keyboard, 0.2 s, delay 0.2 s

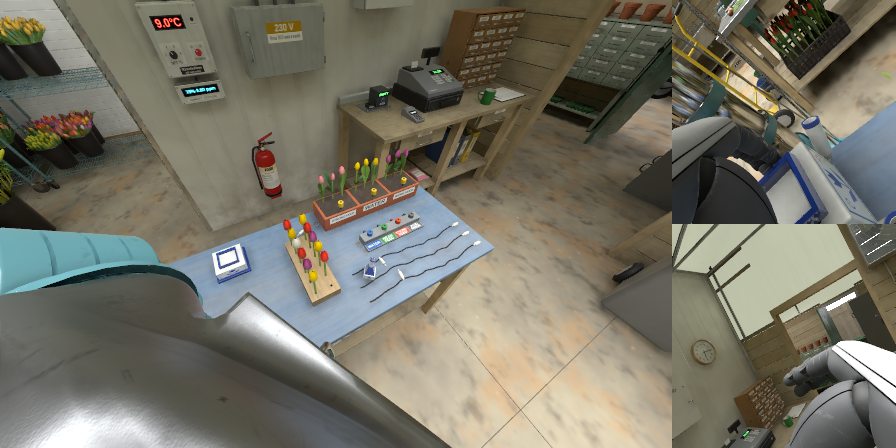R 361 -78 179, -33 22 92, 88 -27 38, 96, tips 15 -12 123, 21 106 124, 4 106 125. L -297 711 117, 6 100 4, -61 0 79, 85, tips 15 2 125, 21 -101 126, 4 -96 125. Base. Head 34 49. Camera 777, 0 75 66, 100 0 0

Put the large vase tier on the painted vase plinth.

L> x7 thumb 0 -10 1 index 0 7 2 middle 0 1 0
